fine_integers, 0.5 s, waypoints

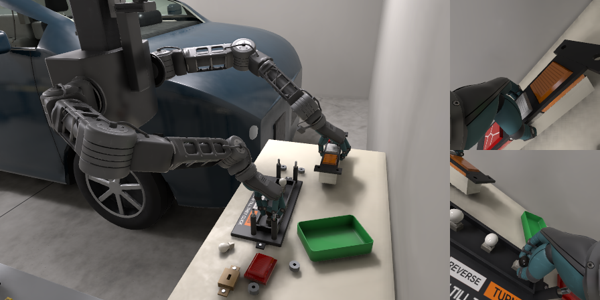R 568 -106 907, 1 0 -100, 100 0 1, 18, tips 15 30 125, 24 63 126, 6 62 125, -10 40 66. L 708 279 924, 1 26 -96, -100 1 -1, 52, tips 15 -12 125, 24 -79 125, 7 -80 125, -11 -43 56. Base. Camera 770 -866 1517, -36 82 -45, 93 37 -6
56833,-10586,90713,22102,22158,98,1752,1526,3026,12474,2379,6322,12557,645,6233,12522,-983,4015,6564,70758,27858,92424,-20686,20814,2721,5210,1529,-1239,12453,2400,-7945,12546,667,-7952,12532,-1077,-4337,5602,0,0,0

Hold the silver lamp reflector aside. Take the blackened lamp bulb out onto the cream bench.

56809,-10489,90713,22103,22158,98,0,1806,5805,11367,2184,4782,12028,553,4854,11894,-983,4015,6314,70792,27874,92563,-20686,20812,2716,3763,1723,-4117,11859,2283,-6414,12240,559,-6516,12125,-1080,-4344,5604,-20,0,0
